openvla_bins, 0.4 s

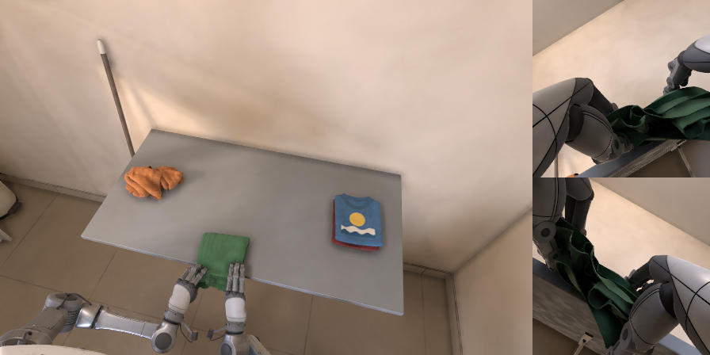R -110 346 1146, 5 -66 75, 2 -75 -66, 103, tips 9 -9 133, 25 109 136, 6 111 135, -11 112 132. L -223 327 1132, 37 -52 77, -12 79 59, 4, tips 17 -40 134, 26 -60 137, 4 -60 137, -11 -52 131. Base. Camera 1104, 1 -62 -79

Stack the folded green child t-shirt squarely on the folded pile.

128 126 126 128 128 128 240 128 132 129 128 127 128 128 127 128 128 123 128 128 128 128 128 128 128 0 128 128 128 128 128 128 128 128 128 128 128 128 128 128 128
